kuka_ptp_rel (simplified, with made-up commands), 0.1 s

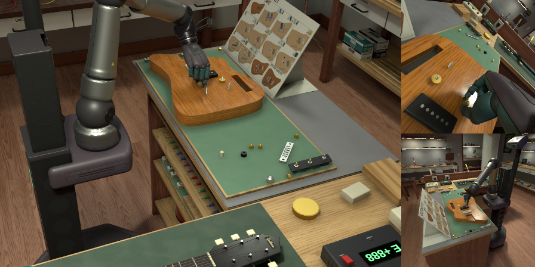R joints -40 20 -9 98 -31 80 125, 453 114 929, 0 -1 -100, 10 -99 1, 7, tips 15 31 124, 15 62 125, 6 45 62, -10 43 56, -22 42 51. Torso joints 558. Base. Camera -184 -1321 1831, 33 74 -58, 92 -39 2

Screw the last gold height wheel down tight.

PTP_REL {A1 0.27, A2 1.05, A3 -0.51, A4 -1.44, A5 1.67, A6 1.81, A7 1.87}
GRIP(0.0)
